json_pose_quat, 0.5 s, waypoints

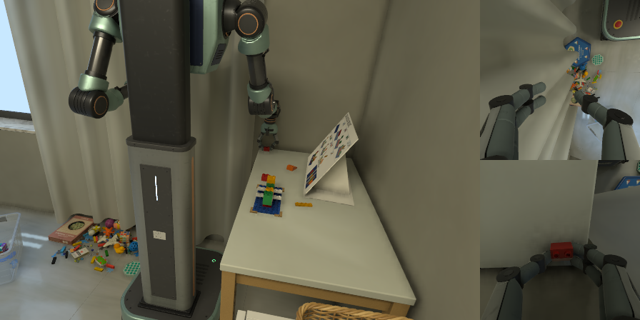R 538 -303 19, 12 0 -99, -2 100 0, 25, tips 0 -19 145, 12 24 146, -12 23 146. L 333 278 134, 34 9 -94, -94 13 -33, 43, tips 0 31 145, 12 -30 147, -12 -30 147. Base. Camera -927 -394 569, 91 15 -40, 18 -98 6
{"right": {"position": [0.538, -0.303, 0.019], "rotation": [0.061, -0.010, 0.998, 0.000], "gripper": 0.025, "thumb": [0.000, -0.019, 0.145], "index": [0.012, 0.024, 0.146], "middle": [-0.012, 0.023, 0.146]}, "left": {"position": [0.333, 0.278, 0.134], "rotation": [0.159, -0.655, 0.734, -0.082], "gripper": 0.043, "thumb": [0.000, 0.031, 0.145], "index": [0.012, -0.030, 0.147], "middle": [-0.012, -0.030, 0.147]}, "base": [0.000, 0.000, 0.000]}

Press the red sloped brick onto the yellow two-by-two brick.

{"right": {"position": [0.496, -0.305, 0.080], "rotation": [0.091, -0.048, 0.995, -0.017], "gripper": 0.010, "thumb": [0.000, 0.005, 0.134], "index": [0.012, 0.005, 0.139], "middle": [-0.012, 0.003, 0.139]}, "left": {"position": [0.332, 0.278, 0.135], "index": [0.012, -0.029, 0.146], "middle": [-0.012, -0.030, 0.146]}}
